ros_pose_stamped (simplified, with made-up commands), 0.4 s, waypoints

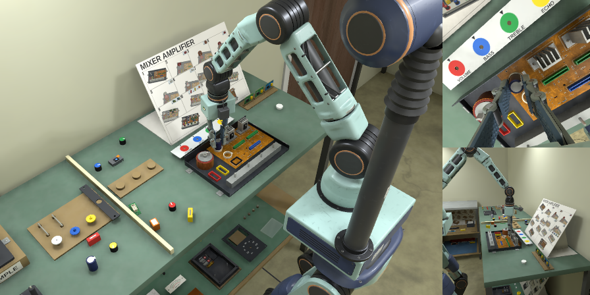R 502 -1 905, 0 -1 -100, -34 -94 1, 23. Base. Camera -274 790 1904, 51 -53 -68, -72 -70 1
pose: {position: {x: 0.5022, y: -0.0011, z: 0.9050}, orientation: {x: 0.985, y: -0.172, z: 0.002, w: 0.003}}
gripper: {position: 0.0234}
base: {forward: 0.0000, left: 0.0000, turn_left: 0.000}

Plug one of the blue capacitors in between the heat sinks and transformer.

pose: {position: {x: 0.5031, y: -0.0004, z: 0.9060}, orientation: {x: 0.985, y: -0.172, z: -0.001, w: 0.007}}
gripper: {position: 0.0384}
base: {forward: -0.0006, left: -0.0001, turn_left: 0.000}
